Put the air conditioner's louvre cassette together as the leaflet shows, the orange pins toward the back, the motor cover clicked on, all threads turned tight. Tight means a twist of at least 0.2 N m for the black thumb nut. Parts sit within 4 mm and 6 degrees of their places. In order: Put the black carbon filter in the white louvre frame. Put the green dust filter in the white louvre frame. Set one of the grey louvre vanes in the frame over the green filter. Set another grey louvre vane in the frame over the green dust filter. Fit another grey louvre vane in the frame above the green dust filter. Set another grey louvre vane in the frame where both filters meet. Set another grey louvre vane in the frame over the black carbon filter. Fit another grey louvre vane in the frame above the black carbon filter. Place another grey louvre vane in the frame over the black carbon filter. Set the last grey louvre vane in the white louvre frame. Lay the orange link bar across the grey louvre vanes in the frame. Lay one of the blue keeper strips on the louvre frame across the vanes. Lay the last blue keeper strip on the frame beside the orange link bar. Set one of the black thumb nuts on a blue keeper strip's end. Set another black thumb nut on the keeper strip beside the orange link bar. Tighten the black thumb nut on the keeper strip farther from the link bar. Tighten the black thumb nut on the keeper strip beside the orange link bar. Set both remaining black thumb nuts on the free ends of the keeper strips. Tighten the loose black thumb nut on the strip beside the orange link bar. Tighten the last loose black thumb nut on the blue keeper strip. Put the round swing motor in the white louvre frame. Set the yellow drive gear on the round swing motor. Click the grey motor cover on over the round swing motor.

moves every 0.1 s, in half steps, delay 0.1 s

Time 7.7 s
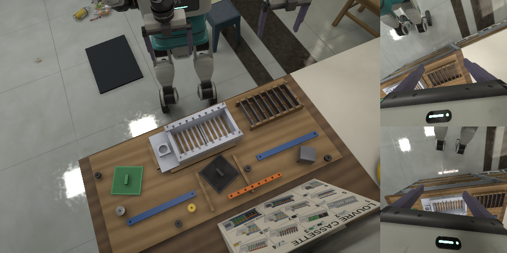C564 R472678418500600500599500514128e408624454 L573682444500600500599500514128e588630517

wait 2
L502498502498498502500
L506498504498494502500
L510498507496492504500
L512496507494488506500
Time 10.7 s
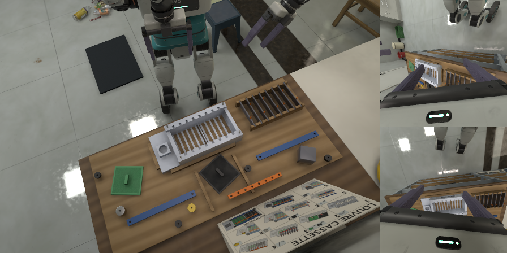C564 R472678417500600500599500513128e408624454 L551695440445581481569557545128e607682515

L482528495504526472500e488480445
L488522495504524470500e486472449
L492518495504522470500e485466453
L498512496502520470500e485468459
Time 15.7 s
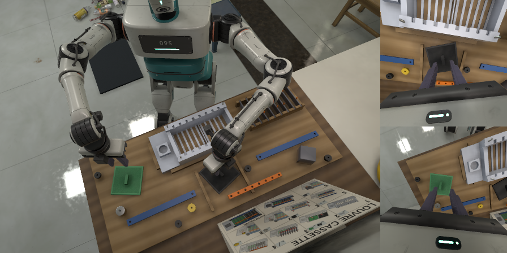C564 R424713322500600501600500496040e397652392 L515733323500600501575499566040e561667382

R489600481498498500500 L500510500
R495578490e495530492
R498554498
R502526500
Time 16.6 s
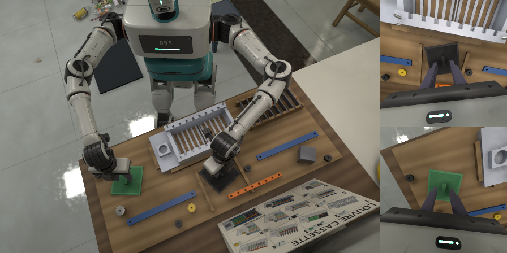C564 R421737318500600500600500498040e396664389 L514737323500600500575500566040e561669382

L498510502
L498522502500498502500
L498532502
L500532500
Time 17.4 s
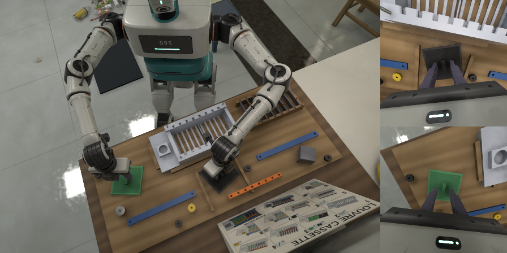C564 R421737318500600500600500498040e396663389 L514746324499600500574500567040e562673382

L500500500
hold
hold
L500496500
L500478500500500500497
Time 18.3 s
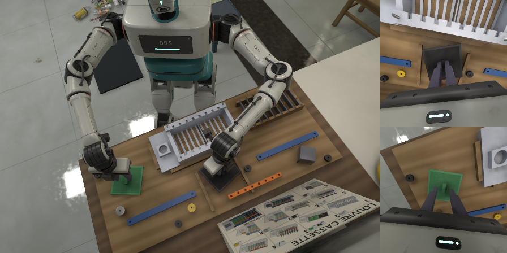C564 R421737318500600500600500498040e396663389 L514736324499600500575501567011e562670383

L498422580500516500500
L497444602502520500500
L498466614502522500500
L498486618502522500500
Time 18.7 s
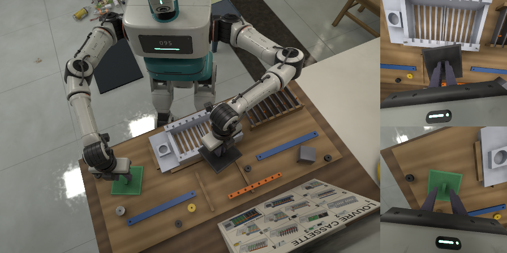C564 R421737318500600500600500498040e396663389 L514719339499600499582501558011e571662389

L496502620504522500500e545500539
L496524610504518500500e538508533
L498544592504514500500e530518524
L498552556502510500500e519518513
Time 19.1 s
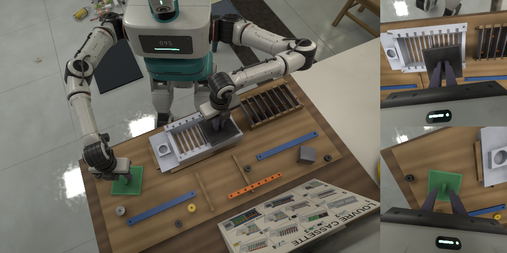C564 R421737318500600500600500498040e396664389 L514719364500600499590501544011e581662398

L498548524
L498528506502502500500
hold
hold
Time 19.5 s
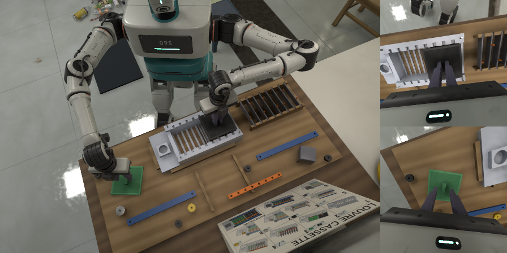C564 R421737318500600500600500498040e396663389 L513728372500600500592500540011e584665399

hold
R500510502 L498510500
R502522502502500502500 L498520500
R500532502 L498530500
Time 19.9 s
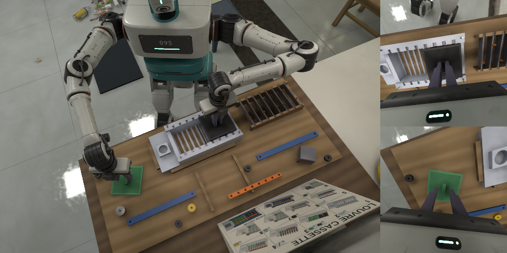C564 R421739318500600500600500498040e395664389 L513730372500600500592500540011e584666399

R500534500 L500534500
R498528500 L500536500
R500520500 L500536500
R500510500 L502536500
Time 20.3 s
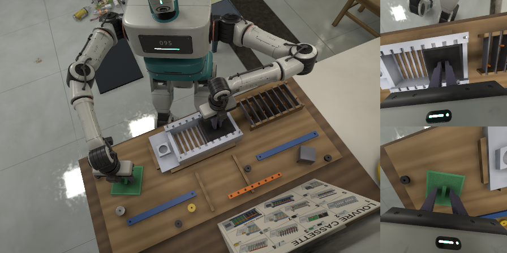C564 R421745318499600501600501498040e396667388 L513737372500600500592500540011e584669399

L500534500
L500526500
L500520502
L500510500
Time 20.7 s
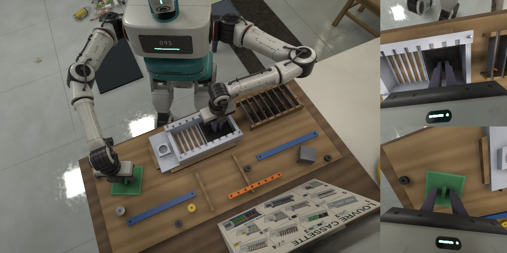C564 R421746318499600501600501498040e396668388 L513744372500600500592500540011e584672398

hold
hold
R500500500500500500467
hold
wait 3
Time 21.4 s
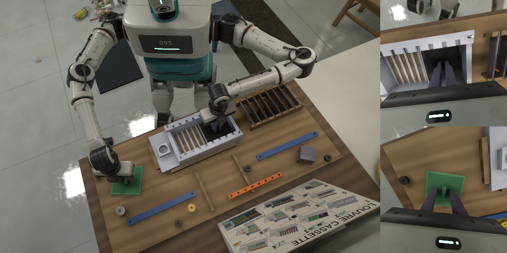C564 R421746318499600501600501498035e396668388 L513745372500600500592500540011e584672398

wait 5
L500502500500500500515
hold
hold
hold
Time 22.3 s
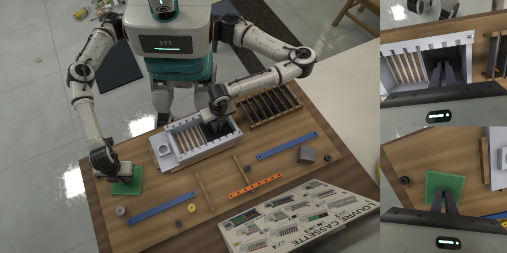C564 R421746318499600501600501498011e396668388 L513745372500600500592500540011e584672398

hold
hold
R502490500500498500500 L500484500
R504470502 L500456500
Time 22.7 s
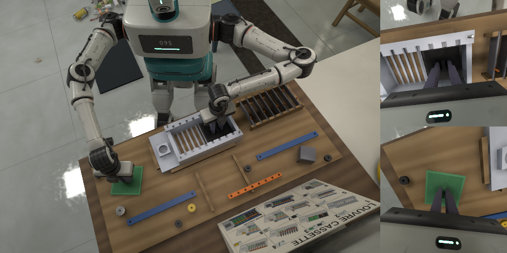C564 R421746318499600501600501498011e396668388 L513745372500600500592500540026e584673398

R519448513500496500500 L519436509
R544434531500490500500 L552432526e540478553
R571434547500486500500 L581442542500500500495
R588444558502484500500 L601460551
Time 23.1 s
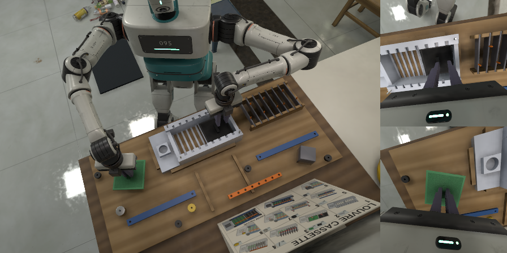C564 R428734322499600500600501504011e395661389 L521731375500600499592501540026e588669404

R596456563502480500500e523454514 L605478551
R600464565502478500500e531458514 L603492549
R602470567502478498500 L581510540
R603478569502478498500 L544530523
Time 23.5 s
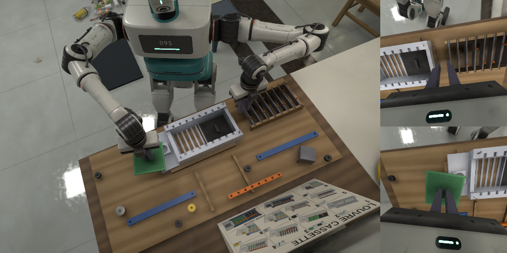C564 R449725336499600500598501519011e400651392 L543727386499600499592502540021e602675427

R602484567500480500500 L516532507
R602486567500480500500 L504518500
R600494567502482500500e562488508
R596506563502486498500e562492508
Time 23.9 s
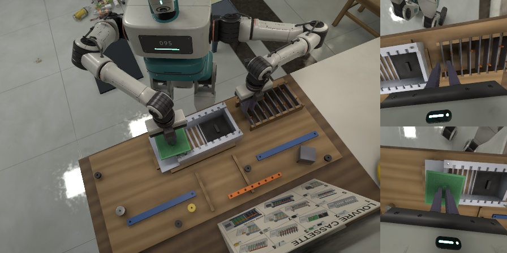C564 R471721351498600500594501534011e410646394 L546732387500600500592500540021e604678435

R573520547500490498500e544504503
R535536522e520512497
R508536505
R498520500
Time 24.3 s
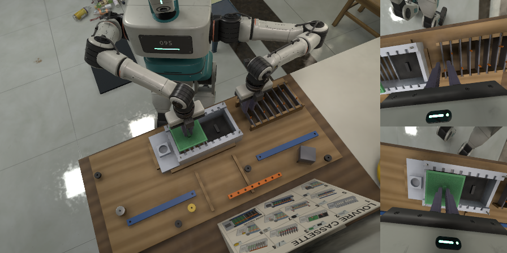C564 R484727359498600500592501539011e420646395 L546732387500600500592500540021e604678435

hold
hold
hold
R502508498 L500510500
R504520498 L502522500502502500500
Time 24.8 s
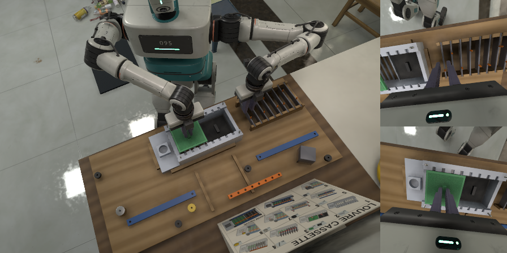C564 R484728359499600501592501539011e419647394 L546732387500600500592500540021e604678435

R502530498 L502532500
R500536500 L500534500
R500538500 L500530502
R500536500 L500522500
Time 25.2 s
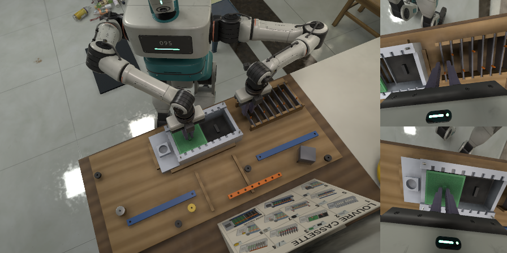C564 R484734359499600501592501539011e420650393 L547738387500600501592500539021e604679435

R500536502 L500512500
R500536500
R500528500
R500520500
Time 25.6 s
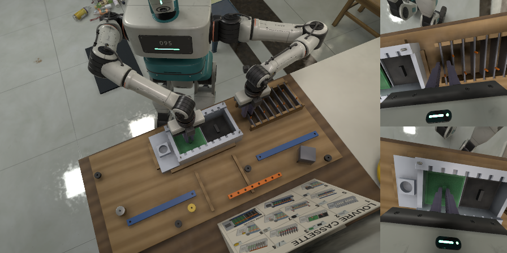C564 R484742359499600501592501539011e420654391 L547741388500600501592500539021e604680436

R500510500
hold
hold
R500502500 L500500500500500500479
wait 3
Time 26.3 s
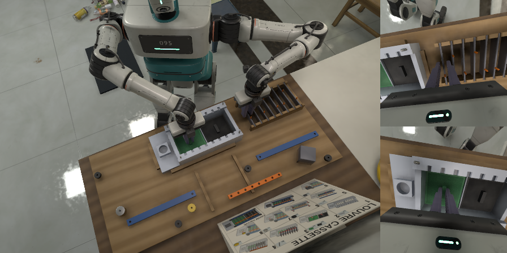C564 R484745359499600501592501539011e421655391 L547741388500600501592500539021e604680436

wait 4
R500500500
hold
hold
hold
R500500500500500500515
hold
hold
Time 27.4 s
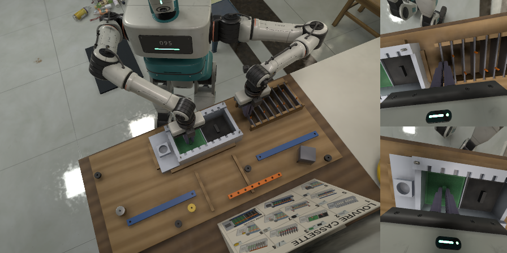C564 R484745359499600501592501539011e421655391 L547741388500600501592500539004e604680436

hold
hold
hold
R500492500 L500492500
R500472500 L500472500
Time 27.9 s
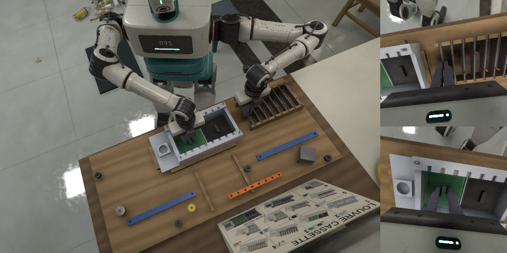C564 R484745359499600501592501539026e421655391 L547741388500600501592500539004e604680436

R488450503 L500448500
R461432507500504500500 L498420498
R431426513500508500514 L481414491
R406434519500512500500e408444526 L442438474
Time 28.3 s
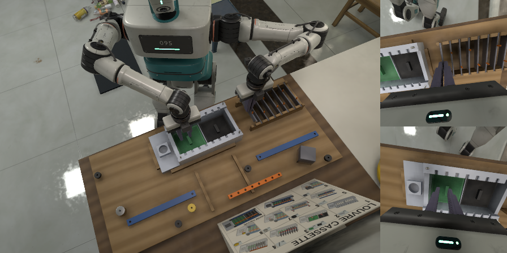C564 R478733360499600500593501537026e416650393 L546728387499600500592501539004e604678434

R390448524502514500500e395450533 L407464457
R382460524502514500500e391460538 L393482450
R378466525502516500500e391472544 L391490450e431454395
R376472527500516502500e392482551 L391496450e423460404
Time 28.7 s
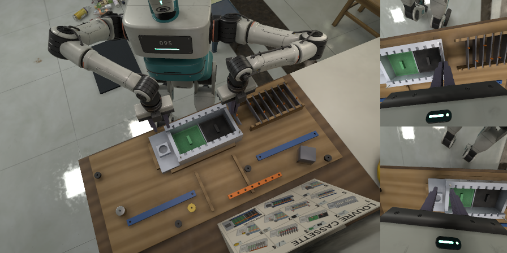C564 R455722365500600500596500528040e394639400 L526720379501600501592499539004e594669413

R374476527500516502500e396490557 L389498448
R376480525502516500500e399498563 L391502448
R376484525502516500500e403508567 L391504448
R374486525502516502500e407516572 L391506448
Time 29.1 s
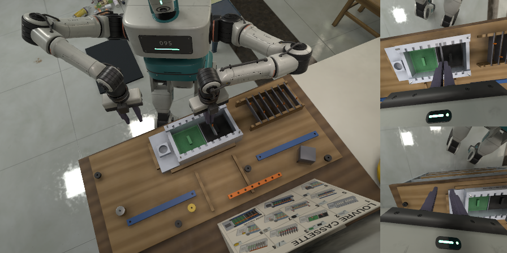C564 R428716371500600500599500516040e370636413 L502720368500600502592499539004e575661393

R374490525502516502500e415524572 L393510448
R378496525502512502500e423532573 L399514451
R394502523500510502500e435538564 L417522460
R423510517e451544541 L450530474
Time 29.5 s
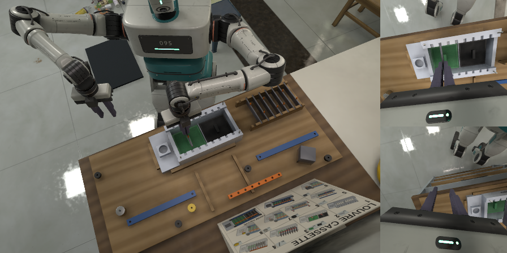C564 R402715377501600500600499506040e351642429 L479722358500600502592499539004e553659381

R451514509502504502500e471538518 L479530486
R478508502 L496518494
R494502500 L502506496500500500500
hold
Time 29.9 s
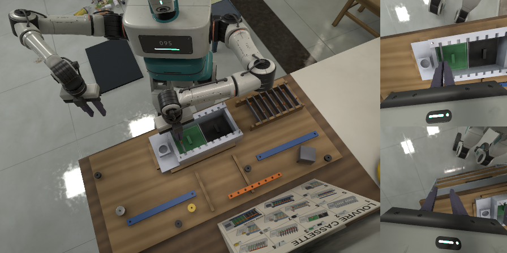C564 R393716379500600500600500503040e343649436 L474727356500600501592500539004e546662378

L500500500
L500502500
L498508498
L498518498
L500524500
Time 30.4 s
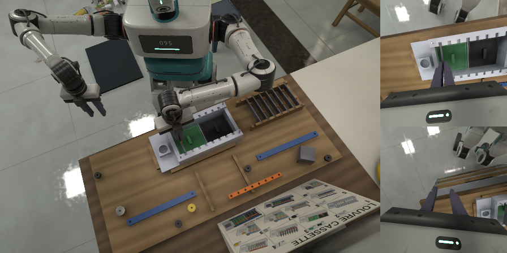C564 R393716379500600500600500503040e343649435 L474728355500600501592500539004e546662378

L500526500
L500526500
L500524500
L500520500
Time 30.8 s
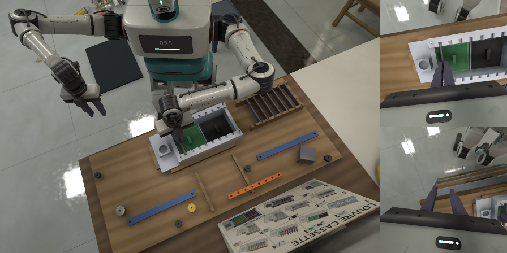C564 R393716379500600500600500503040e343649435 L474733355500600501592500539004e546665378

L500512500
hold
hold
L500502500500500500511
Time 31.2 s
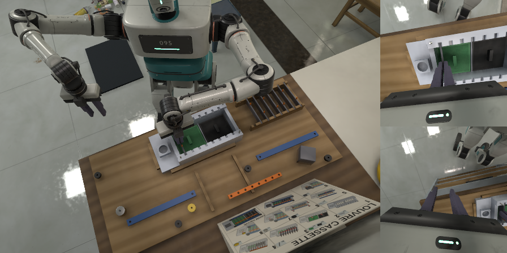C564 R393716379500600500600500503040e343649435 L474736355500600501592500539004e546666377

hold
hold
hold
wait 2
L500490500
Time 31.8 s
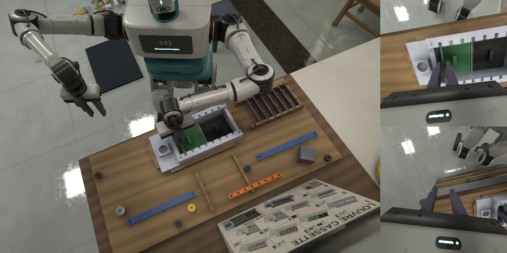C564 R393716379500600500600500503040e343649435 L474736355500600501592500539015e546666377

L500466500
L516450507
L552456524
L584470538500500500506e584482534
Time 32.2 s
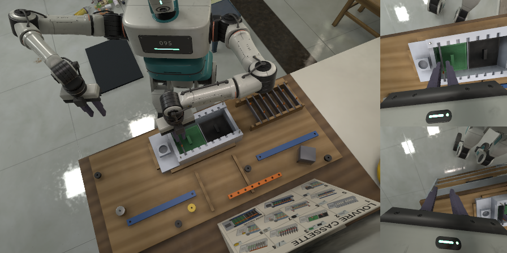C564 R393716379500600500600500503040e343649435 L477729357500600501592500539015e548664378

L601480545
L605488550
L607494550
L607496550500500498500
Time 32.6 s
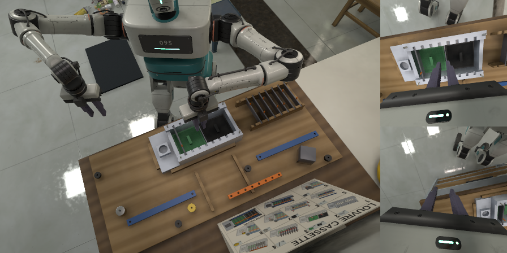C564 R393716379500600500600500503040e343649435 L499725366499600500592501539021e568662387

L607498550
L607500550
L609502550
L609502552
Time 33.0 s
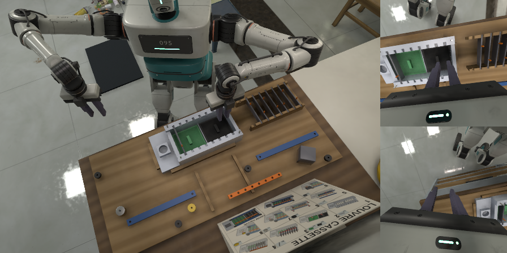C564 R393716379500600500600500503040e343649435 L522724377500600499592501539021e588667405

L607504552
L603510547
L599516545
L582524538
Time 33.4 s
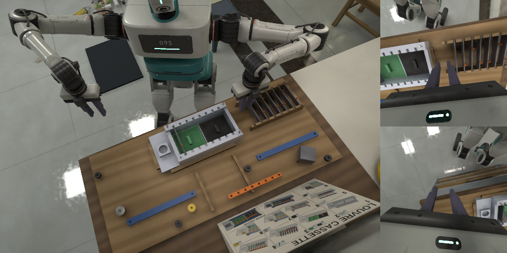C564 R393716379500600500600500503040e343649435 L545726387500600500592501539021e602675429

L545534521
L516534507500500498500
L502518500
hold
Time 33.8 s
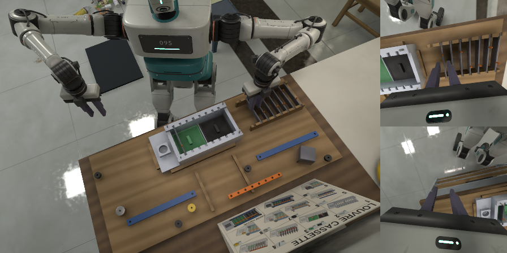C564 R393716379500600500600500503040e343649435 L554732391500600500592500539021e605681443

L500500500
hold
L500504498
L502514498502498500500
L502524498
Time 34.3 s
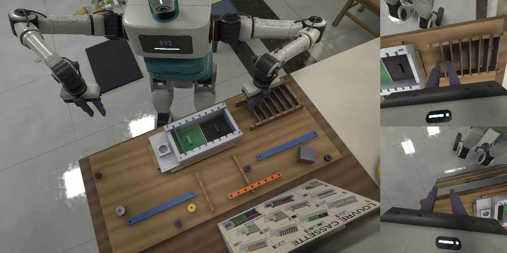C564 R393716379500600500600500503040e343649435 L554733391500600500592500539021e605681443

L500532498
L500532500
L500526500
L500518500500500500479
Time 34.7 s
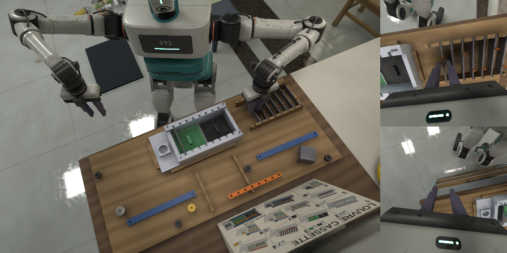C564 R393716379500600500600500503040e343649435 L554740390500600501592499540021e605681444

hold
L500502500
hold
hold
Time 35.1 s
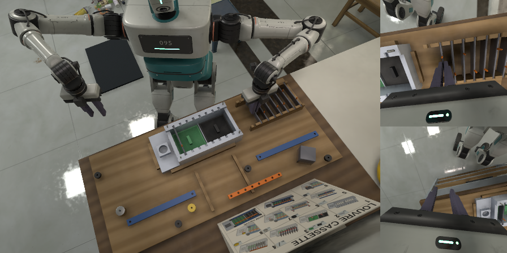C564 R393716379500600500600500503040e343649435 L554741390500600501592499540004e606681444

hold
L500492500
L500472500
L498444498
L494416496500506500500
